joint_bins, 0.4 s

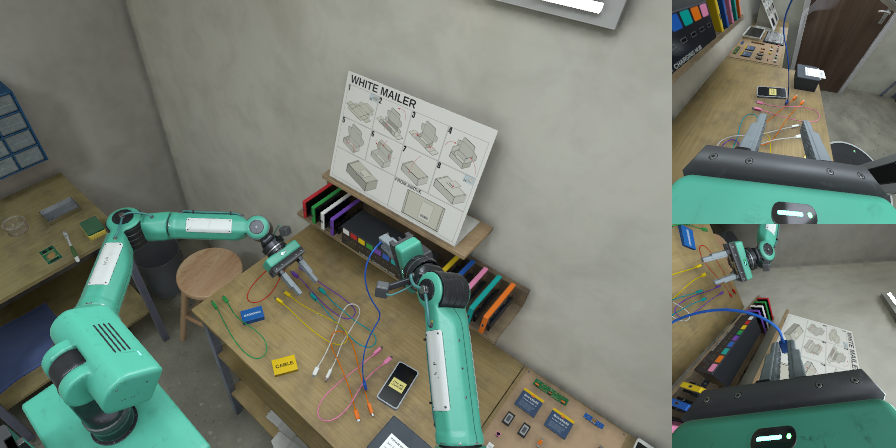R joints 109 49 -76 89 -47 50 -127, 654 -136 529, 35 89 -29, -5 33 94, 11. L joints 94 49 -94 98 144 -48 117, 608 90 238, 0 -88 -47, -100 0 -1, 51. Torso joints 525. Base. Camera 72 -541 1256, 52 50 -69, 69 -73 -1

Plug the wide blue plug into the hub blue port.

128 128 128 128 128 128 128 0 128 128 128 128 128 128 128 118 128 128 128 128
